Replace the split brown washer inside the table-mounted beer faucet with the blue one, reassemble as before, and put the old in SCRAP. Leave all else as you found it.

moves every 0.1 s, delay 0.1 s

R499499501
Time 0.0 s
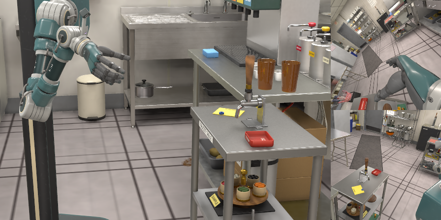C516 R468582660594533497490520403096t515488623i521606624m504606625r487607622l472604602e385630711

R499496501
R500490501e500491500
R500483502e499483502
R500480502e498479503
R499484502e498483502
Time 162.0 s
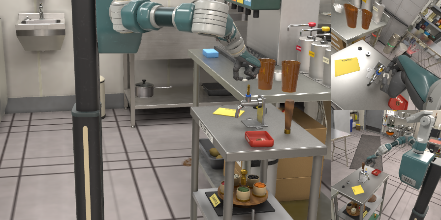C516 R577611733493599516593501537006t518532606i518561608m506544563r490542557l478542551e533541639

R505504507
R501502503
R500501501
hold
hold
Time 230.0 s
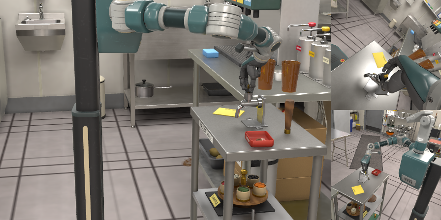C516 R579618736500600500462500592029t513525624i524569625m506569626r490541557l478541551e544548656

R500499502500443500500r500499506l501499504
R500499502500442500500t501500500l501498504
R499499501500442500500r500498503l500500504
R499499500500442500500r500500502l500500504
R499499500499441500500r500500502
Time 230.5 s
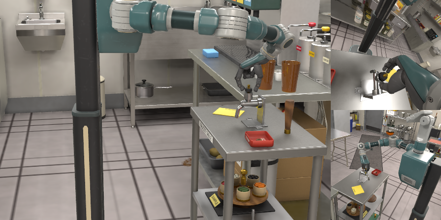C516 R580618736500600501402500517034t515522624i524571625m506572626r490540564l479539557e552550680

R499499501499441500500
R499500501499442500500r500500501e501489530
R500500500499442499500
R500499500499442499500
R499499501500442500500
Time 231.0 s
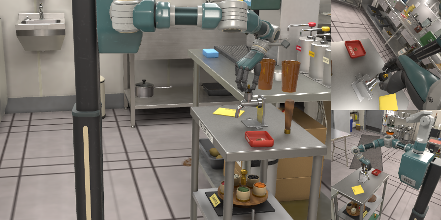C516 R580619736500600500428500431034t515522624i524571625m506572626r490540566l478539559e554546692

R498500501500442500500
R498500500500442500500
R499499500500442500500e498478487
R499499500500442501500
R498500500499443500500
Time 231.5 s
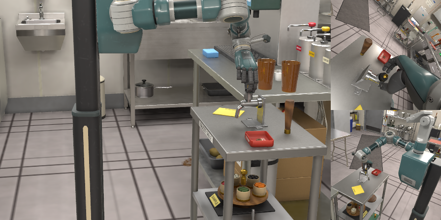C516 R580618736500600500524500403034t515522624i524571625m506572626r490540566l478539560e553537690

R498500500500443500500
R499500501500442500500
R499499501500442501500
R498499501500443501500e486488455
R498499501501443501500e484501450
